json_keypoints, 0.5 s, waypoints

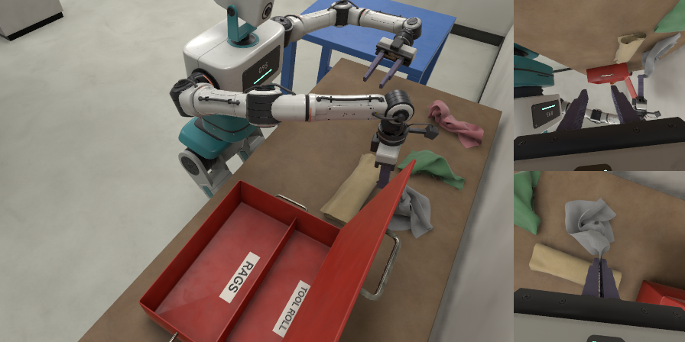R 637 -103 142, 15 3 -99, 19 -98 0, 4. L 436 258 192, -6 -94 -34, 100 -6 0, 50. Base. Camera 704 -803 904, -38 53 -76, 81 59 1
{"right": {"points": [618.2, -106.9, 260.3, 634.2, -91.6, 141.8, 638.8, -114.8, 141.8]}, "left": {"points": [442.9, 370.3, 233.6, 471.0, 255.7, 192.3, 401.2, 259.9, 192.5]}, "base": [0.0, 0.0, 0.000]}

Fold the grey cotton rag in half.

{"right": {"points": [596.3, -92.7, 346.5, 624.9, -77.5, 230.4, 628.4, -99.0, 230.5]}, "left": {"points": [442.7, 370.3, 233.7, 470.8, 255.7, 192.5, 401.1, 259.9, 192.7]}, "base": [-0.1, 0.0, 0.000]}
